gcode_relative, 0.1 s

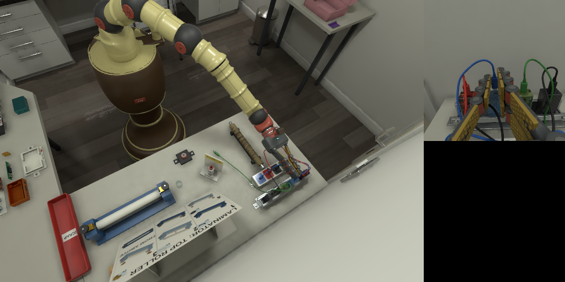R 908 509 954, 97 15 -17, 15 -99 0, 12. Base. Camera 1048 52 1757, -43 21 -88, 37 93 4

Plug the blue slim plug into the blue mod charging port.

G91 G1 X0.5 Y0.1 Z-3.1 A0.0 B0.0 C0.0 S6.8
